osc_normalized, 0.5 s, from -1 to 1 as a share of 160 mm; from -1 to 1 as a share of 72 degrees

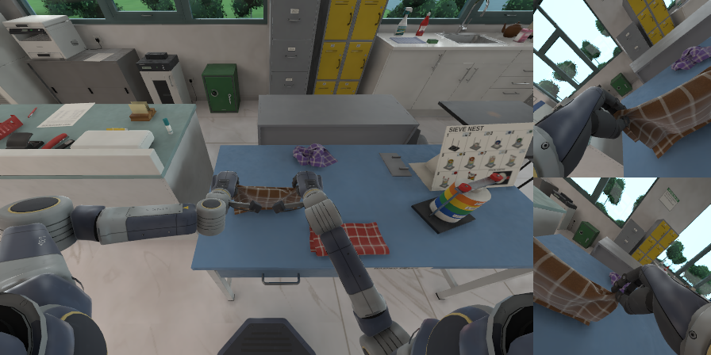R 538 -115 1005, 44 0 -90, 90 0 44, 0, tips 20 51 120, 32 59 126, 5 55 124, -13 51 122, -28 53 109. L 539 114 1004, 43 0 -90, -90 0 -43, 0, tips 19 -47 122, 23 -59 127, 5 -50 124, -12 -48 122, -28 -50 110. Base. Head 0 48. Camera 112 0 1541, 67 0 -75, 0 -100 0

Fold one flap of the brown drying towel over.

[-0.425, -0.006, -0.048, -0.006, 0.081, 0.000, 1.00, 0.000, 0.000, 0.000, 0.000, 0.000, 0.000, 0.000, 0.000, 0.000, 0.000, 0.000, 0.000, 0.000, 0.000, 0.000, -0.430, 0.000, -0.045, 0.004, 0.078, 0.000, 1.00, 0.000, 0.000, 0.000, 0.000, 0.000, 0.000, 0.000, 0.000, 0.000, 0.000, 0.000, 0.000, 0.000, 0.000, 0.000, 0.000, 0.000, 0.000, 0.000, 0.000]
